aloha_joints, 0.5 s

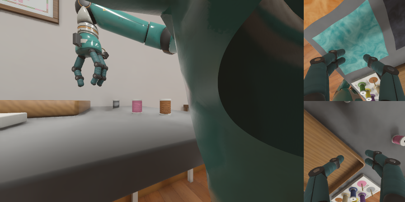R joints 142 63 -77 91 -69 102 32, 540 -134 104, -1 0 -100, -87 -49 1, 51, tips 0 -34 146, 12 34 147, -12 34 147. L joints 129 92 -68 74 -81 113 -36, 549 456 121, 1 -1 -100, 63 -77 1, 43, tips 0 31 145, 12 -30 146, -12 -30 147. Torso joints 241. Base. Head -43 0. Camera 150 -61 38, 74 -68 0, -68 -74 0
[2.259, 1.599, -1.180, 1.294, -1.416, 1.968, -0.626, 0.34, 0.000, 0.031, 0.145, 0.012, -0.030, 0.146, -0.012, -0.030, 0.147, 2.473, 1.096, -1.349, 1.585, -1.206, 1.784, 0.563, 0.41, 0.000, -0.034, 0.146, 0.012, 0.034, 0.147, -0.012, 0.034, 0.147, 0.241, 0.000, 0.000, 0.000, -0.743, -0.001]

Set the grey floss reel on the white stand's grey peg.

[2.263, 1.598, -1.179, 1.292, -1.418, 1.972, -0.627, 0.35, 0.000, 0.031, 0.145, 0.012, -0.030, 0.146, -0.012, -0.030, 0.147, 2.443, 1.162, -1.400, 1.331, -1.289, 1.817, 0.224, 0.41, 0.000, -0.035, 0.146, 0.012, 0.034, 0.147, -0.012, 0.034, 0.147, 0.240, 0.000, 0.000, 0.000, -0.743, -0.001]
